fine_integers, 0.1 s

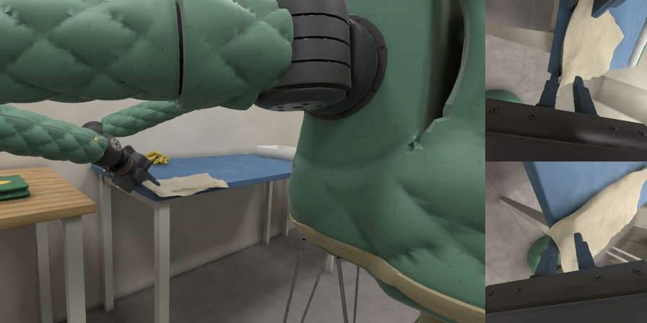R 771 171 821, -20 -61 -77, 2 -79 62, 26. L 666 173 823, 21 -75 -62, 1 -64 77, 24. Base. Camera -148 554 1040, 72 -68 -14, -68 -73 4
77125,17055,82119,24622,-680,-2575,2595,66571,17318,82267,22518,1254,2389,2355,0,0,0

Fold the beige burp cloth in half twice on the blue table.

77090,16997,82252,24619,-681,-2574,2595,66576,17328,82266,22516,1253,2392,2355,-4,-2,2
